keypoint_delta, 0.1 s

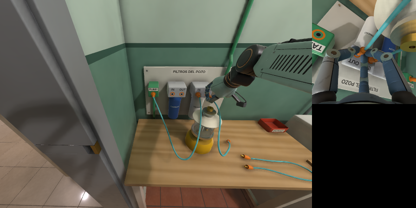R 268 265 447, -3 79 61, -100 0 -5, 10, tips 0 -19 145, 5 8 146, -9 6 148. Base. Camera 523, 0 57 82, 100 0 0

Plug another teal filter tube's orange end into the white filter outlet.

R500500503490500499510500501t500511495i496490496m503490497 B500500500
